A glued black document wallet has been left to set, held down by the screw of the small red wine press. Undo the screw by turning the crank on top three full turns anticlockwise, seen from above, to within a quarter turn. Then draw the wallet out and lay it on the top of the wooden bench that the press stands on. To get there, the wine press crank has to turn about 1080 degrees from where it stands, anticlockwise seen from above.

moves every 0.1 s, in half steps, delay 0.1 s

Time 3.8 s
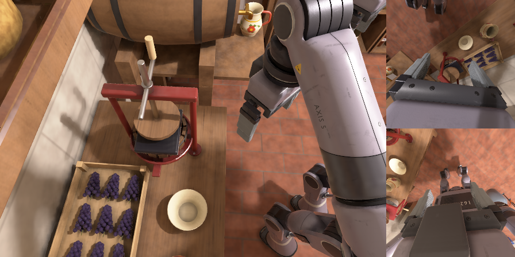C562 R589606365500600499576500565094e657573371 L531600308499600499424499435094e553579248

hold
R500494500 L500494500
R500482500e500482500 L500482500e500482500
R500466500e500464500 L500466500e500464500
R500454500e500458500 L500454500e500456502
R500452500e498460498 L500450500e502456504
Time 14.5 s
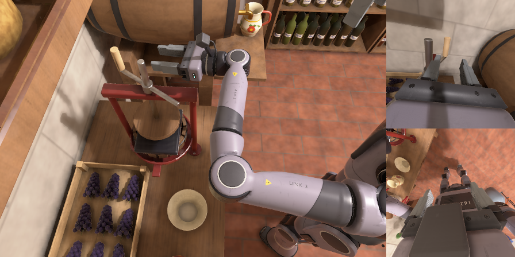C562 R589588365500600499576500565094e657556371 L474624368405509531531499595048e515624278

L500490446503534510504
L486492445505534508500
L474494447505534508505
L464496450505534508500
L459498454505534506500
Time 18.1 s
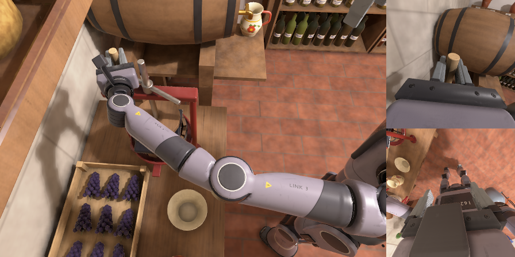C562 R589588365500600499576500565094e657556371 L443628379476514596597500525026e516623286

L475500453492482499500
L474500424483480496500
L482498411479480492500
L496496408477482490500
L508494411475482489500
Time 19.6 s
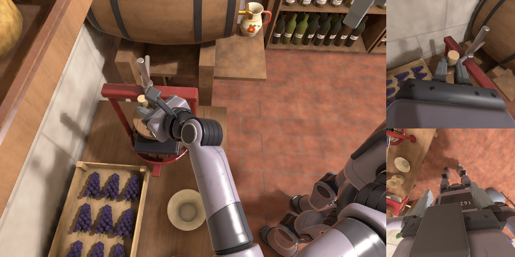C562 R589588365500600499576500565094e657556371 L472629335432547557564500577021e524611236

L573500574500482500500
L558500586500480500500e480428611
L539502594500478498500e488430630
L523502596500478498500e497446637
L505504600500480500500e507464636
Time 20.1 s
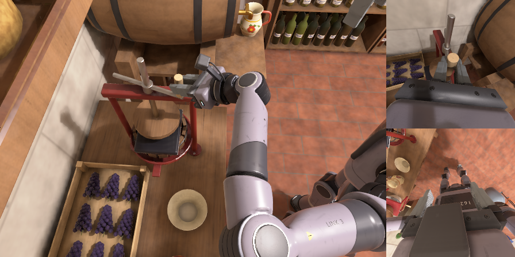C562 R589588365500600499576500565094e657556371 L487628355421547540546500589022e520594266

L486504596500478500500
L467504588500478498500
L451504582500480500500
L435504568502480502500
L424504555503480506500
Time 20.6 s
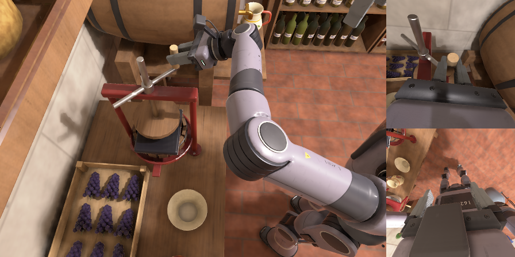C562 R589588365500600499576500565094e657556371 L476628379414546519522500598021e525595298

L417502535504480514500
L416502521505480524500
L414502505503484528500
L421502493503486530500
L427500480501484528500
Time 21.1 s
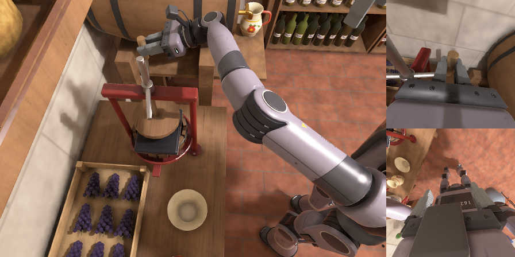C562 R589588365500600500576500565094e657556371 L455628382405530502503500600021e531605314

L428500470501484526500
L442502468500488516500
L461502474501494508500
L474502483500496504500
L483504490500498502526
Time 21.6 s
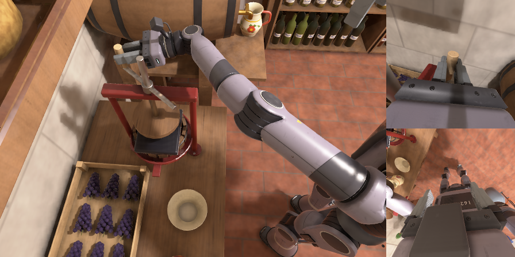C562 R589588365500600499576500565094e657556371 L442627373402514489489500599022e532612318

hold
hold
hold
hold
hold
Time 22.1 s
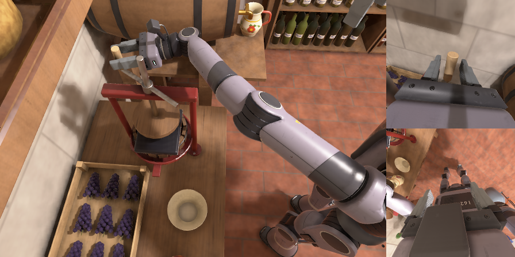C562 R589588366500600499576500565094e657556371 L441628373402514489489500599048e532613318

hold
hold
hold
hold
L529496505
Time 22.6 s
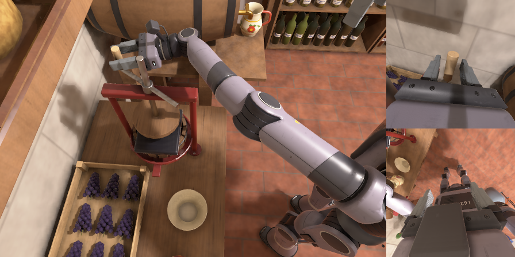C562 R589588365500600499576500565094e657556371 L441628373402514489489500599048e532613318

L557492510500502498500e492456479
L574494510499510494500
L581498507499518490500
L581502503500524486500
L578506499500530484500
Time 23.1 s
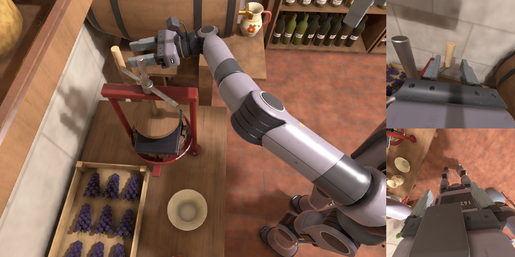C562 R589588365500600499576500565094e657556371 L458627375402519499499501600048e527599306

L567506489498532484500
L556504476496532484500
L542502461496532484500
L531500450496534486500
L516500444497534488500e485498385
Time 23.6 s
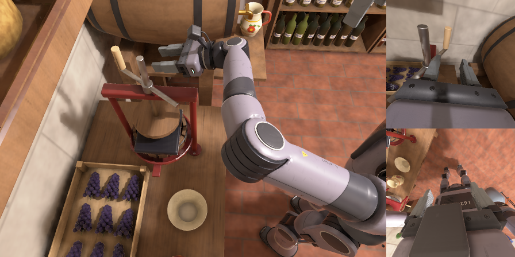C562 R589588365500600499576500565094e657556371 L474628369410533527529501596048e521593280

L504502441497536490503e491514380
L488500443497536494500e493540378
L472500443498536496505e497560386
L462500446500536500500e505562401
L457500452500536502500e513554414
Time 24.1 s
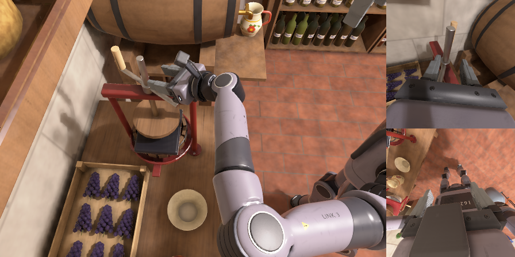C562 R589588365500600499576500565094e657556371 L472628353426540555560500580053e520604249

L450498463502536504500
L445498476507534505500
L451500489507530505500
L460498500507524505500e495512507
L466498506507518505500e491516513
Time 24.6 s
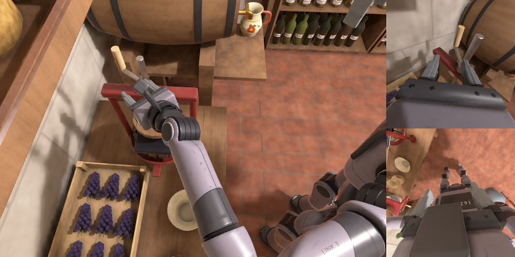C562 R589588365500600499576500565094e657556371 L457628346448534578583499556053e522611241

L467500510507518505500e490512519
L466498522507518505500e485516532
L467498532509518507500
L471500543511520507500
L473496567515524506500
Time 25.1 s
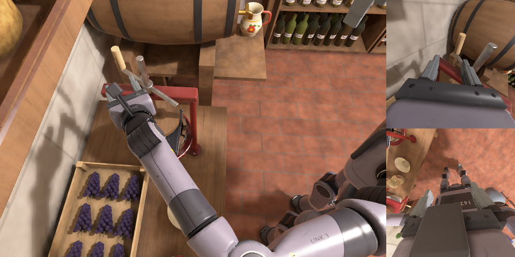C562 R589588365500600499576500565094e657556371 L449628352459526588591500542053e517618251

L476496589517524506500
L480500589513518505500
L482504576506510503500
L487504560
L491506545
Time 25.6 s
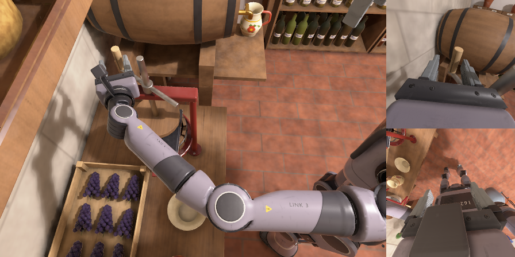C562 R589588365500600499576500565094e657556371 L443627374474515596597500526053e515625280

L493502525
hold
hold
L500500500500500500464
hold
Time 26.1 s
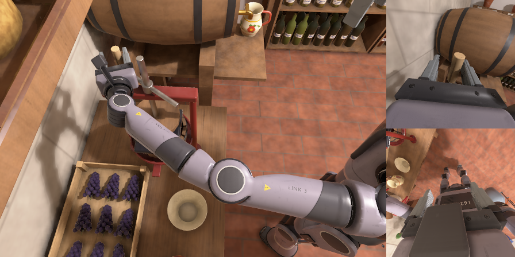C562 R589588365500600499576500565094e657556371 L442628378474514595596500526053e516624286

hold
hold
hold
hold
hold
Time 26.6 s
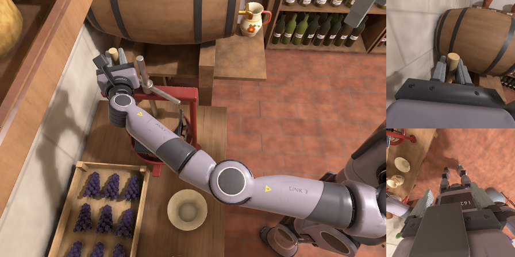C562 R589588365500600499576500565094e657556371 L443628378474514596597500526025e516624285

hold
L483502478496490498500
L473502453492484497500
L474502426485482494500
L480500412479480492500
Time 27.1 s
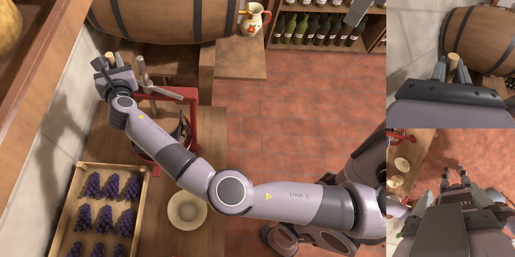C562 R589588366500600499576500565094e657556371 L439629367464524590593500537024e515621275

L494498410475480491500
L506496413475480489500
L522494411477480489500
L540494409481478490500e526454409
L559494417489478495500
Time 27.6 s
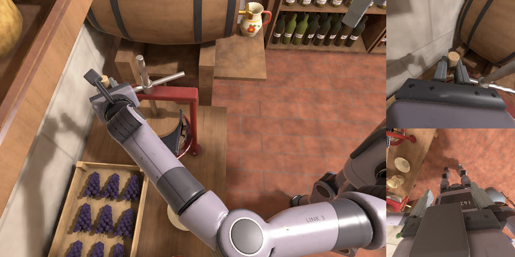C562 R589588366500600499576500565094e657556371 L445630344451546574583499556022e518608252

L573494434496478498500
L584494455498478498500e526528427
L592496474498480500500
L596496497500480500500
L597496517500480500500
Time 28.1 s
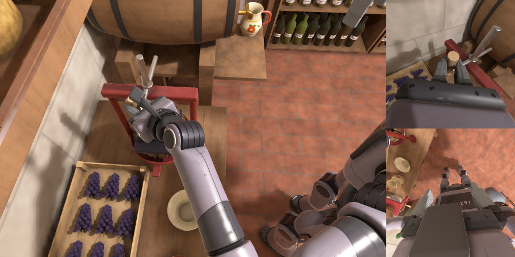C562 R589588365500600499576500565094e657556371 L468629335435547560568500574021e525613235

L591496540500480500500
L581498557500480500500
L569500575500480500505e478432591
L556500584500480498500
L536502591500478498500
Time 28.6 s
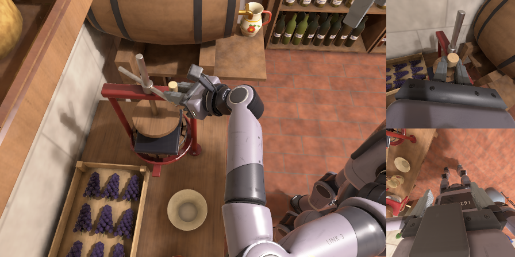C562 R589588365500600499576500565094e657556371 L485628349424547545551500586021e520600253

L521502596500478500500
L499502599500478500500
L483504597500478498500e518480627
L463504585500478498500e523494616
L448502576500480500500e524510604
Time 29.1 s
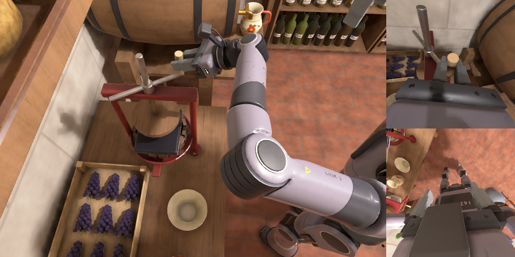C562 R589588365500600499576500565094e657556371 L481628375415547524527500596022e523592289

L433502564502480504500e524522592
L423502551503480508500
L417502533504480516500
L414502520505484526500
L416502503503484530500
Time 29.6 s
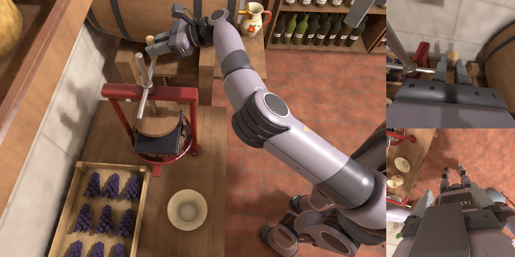C562 R589588365500600500576500565094e657556371 L461628383407536506507501600022e530601311

L422500490503484528500
L427500478501484526500
L430500468501486524500
L448502468500488516500
L465502476501492508500
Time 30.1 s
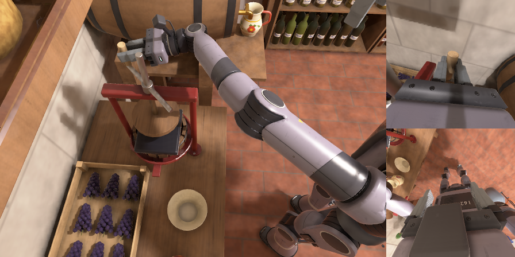C562 R589588365500600499576500565094e657556371 L443627374402515490490500599022e532611318

L478502486500496504500
L485504492500498502526
hold
hold
hold
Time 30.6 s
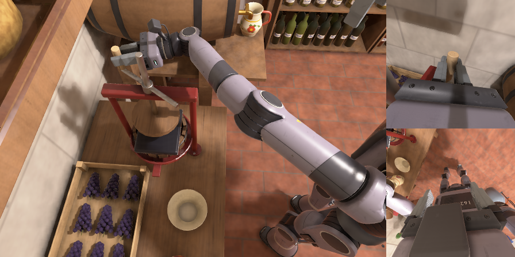C562 R589588365500600499576500565094e657556371 L441627373402514488488500599047e532613318

hold
L500500500
hold
hold
hold
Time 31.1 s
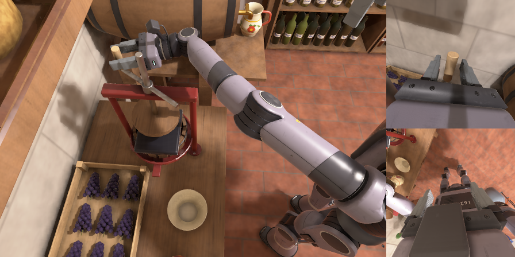C562 R589588365500600499576500565094e657556371 L441628373402514489488500599048e532613318

hold
L529496505
L557492510500502498500
L572492510499510494500
L577498506501518490500
L579502501500524486500e479444438
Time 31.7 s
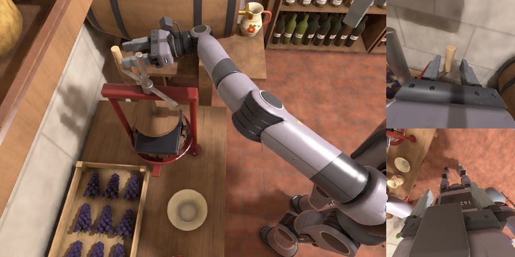C562 R589588365500600499576500565094e657556371 L455627375402518496496500600048e528603309

L576504500498528484500
L569506488498530484500
L558506476498532484500
L542502463496534484500
L531500452494534487500
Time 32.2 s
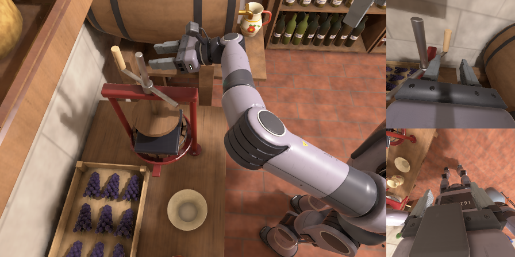C562 R589588365500600499576500565094e657556371 L472628372407530522523500597048e522593287

L518500444497534488500
L504500441497534490503
L487500441497536494500
L474500443498536496505e497556386
L464500446500536498500
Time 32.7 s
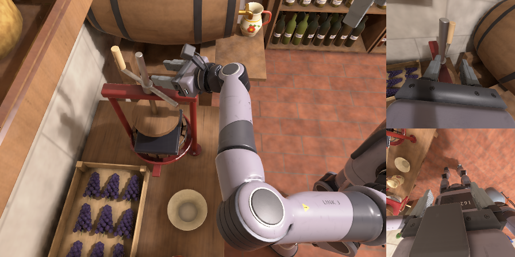C562 R589588365500600499576500565094e657556371 L474628356422539549554500584051e519601255

L456500451500536502500
L449500461502536504500
L445500476507536505500
L449498490507530505500e502522486
L458498499507522505500e496516502
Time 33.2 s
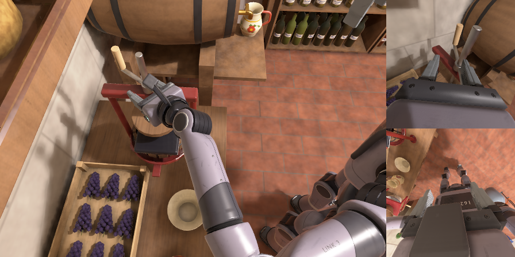C562 R589588365500600499576500565094e657556371 L461628346443536574579499562053e522611241

L466500504507518505500e493510511
L467498510507518505500e490510519
L466498520507520505500e485516532
L469498532509520507500e482526540
L472498541511520507500e478538553
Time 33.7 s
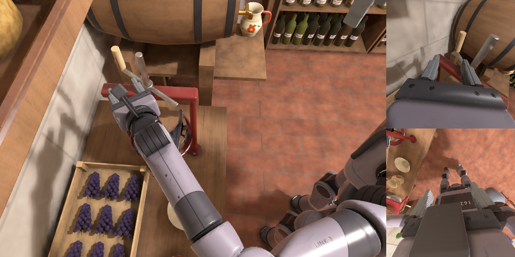C562 R589588365500600499576500565094e657556371 L451628349457528586589499545053e519615248

L473496565513522507500e477540579
Re500502500 L475496587517524506500e480540609
L480500591515518504500
L483504578508510503500
L487504562
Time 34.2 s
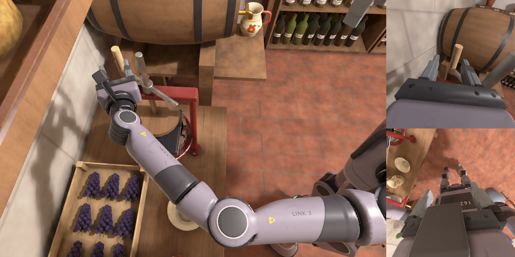C562 R589588366500600499576500565094e657556371 L444627370473515595596499527053e515624275

L489506549500500502500
L493504527
L497502508
hold
L500498500500500500464
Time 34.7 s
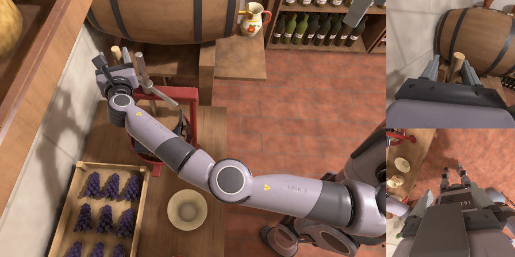C562 R589588365500600499576500565094e657556371 L442628378474514596596500526053e516624286

hold
hold
hold
hold
hold
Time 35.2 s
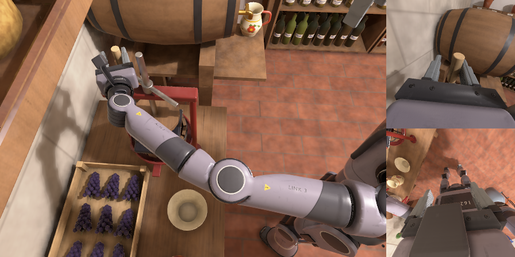C562 R590588365500600499576500565094e657556371 L443627378474514596597500526025e516624285

hold
hold
L483502476496492498500
L474504451490484497500
L474502424483480496500
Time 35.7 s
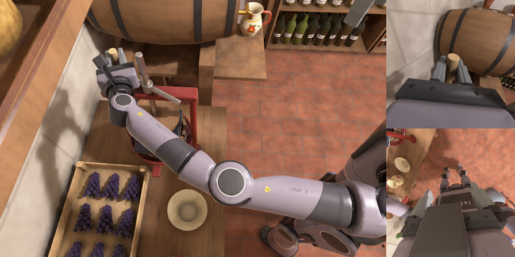C562 R589588366500600499576500565094e657556371 L441628374468518593595500532026e515623279

L482502413479482492500
L496500410477482489500
L508498413475480489500
L522496411477480489500
L539496413481478490500
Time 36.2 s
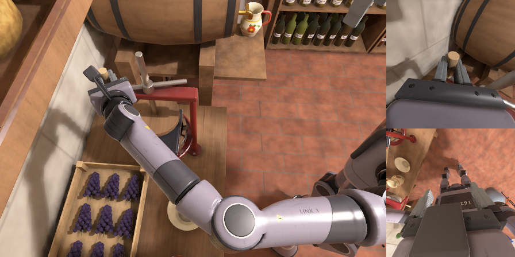C562 R589588366500600499576500565094e657556371 L441629351455542579587500550022e517610257

L555494419487478493500
L571494434496480498505
L584496455498478500500
L590496474498478500500
L596496495498480500500
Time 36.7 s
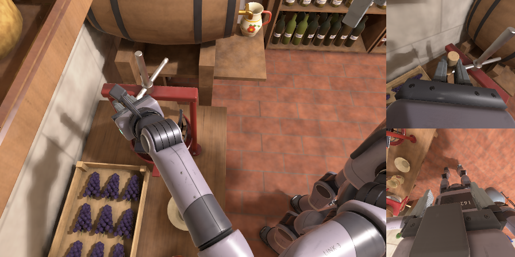C562 R589588365500600499576500565094e657556371 L458629336441547565574500567022e524612236

L597496517500482500500
L591496540500482500500
L581498559500482500500
L571500577500482500500
L556500588500480500500
